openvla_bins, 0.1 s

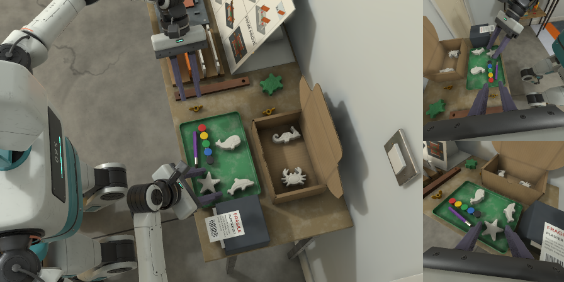R -7 111 1252, 53 -5 85, 55 78 -30, 66. L -55 -123 1247, 17 85 51, -97 24 -7, 29. Base. Camera 2033, -1 -36 -93

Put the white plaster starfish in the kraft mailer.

128 128 129 128 128 128 121 128 128 128 128 128 128 58 128 128 128
